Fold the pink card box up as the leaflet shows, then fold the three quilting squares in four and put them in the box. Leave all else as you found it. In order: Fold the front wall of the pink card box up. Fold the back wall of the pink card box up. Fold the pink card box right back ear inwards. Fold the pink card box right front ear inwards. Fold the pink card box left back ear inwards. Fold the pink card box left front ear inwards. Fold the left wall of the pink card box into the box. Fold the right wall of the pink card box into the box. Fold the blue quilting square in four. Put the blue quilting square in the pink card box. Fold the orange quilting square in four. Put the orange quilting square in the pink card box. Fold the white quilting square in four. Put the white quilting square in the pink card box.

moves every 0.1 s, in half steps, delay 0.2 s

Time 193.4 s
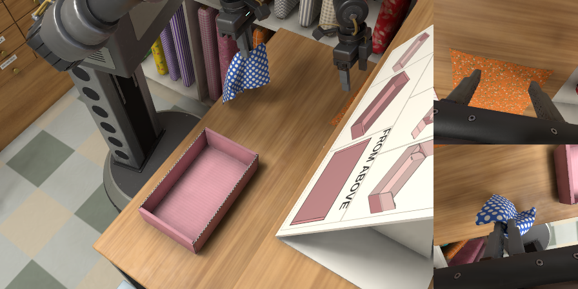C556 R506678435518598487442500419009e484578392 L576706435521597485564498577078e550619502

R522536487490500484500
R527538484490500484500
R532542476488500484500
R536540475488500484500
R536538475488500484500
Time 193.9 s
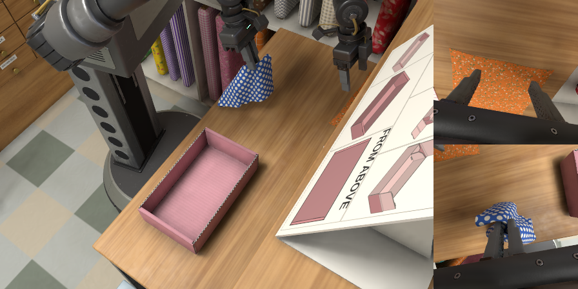C556 R511687431530593479442500419009e490584400 L576706435521597485564498577078e550619502

R534538477490500484500
R532538476490500484500
R530538478488500484500
R529538480488500484500e519536537
R531536480488500484500e517536537
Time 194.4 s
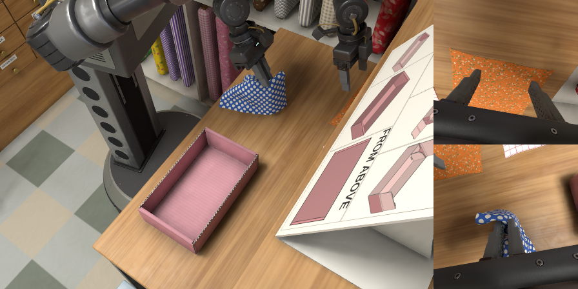C556 R519697425541587471442500419008e495592405 L576706435521597485564498577078e550619502

R532536478490500486500e516538529
R530536478490500486500
R527534480492500489500
R525530482493500491500
R525528482495500493500
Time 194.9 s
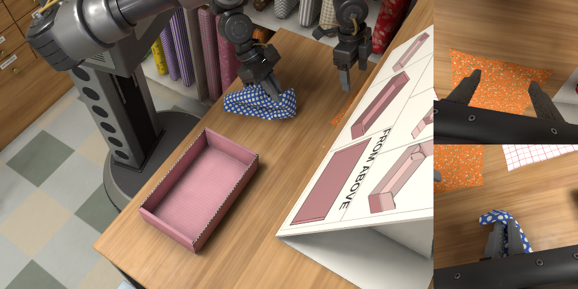C556 R526705420550579464442500419008e499602412 L576706435521597485564498577078e550619502

R525528483
R524526485498498498500
R522524485498500498500e509534479
R522522485499500496500e510538475
R520522485498500498500e508536471
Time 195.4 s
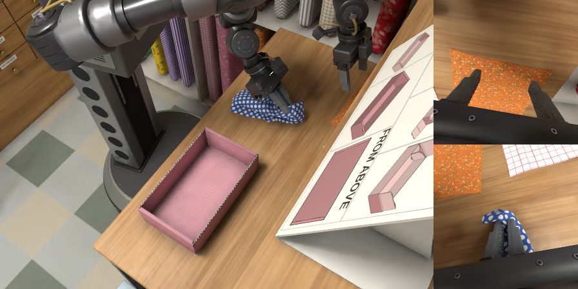C556 R532712416553576462442500419008e501609410 L576706435521597485564498577078e550619502

R518518487498500498500e505526479
R513514492 Le498494498
R509508495
hold
hold
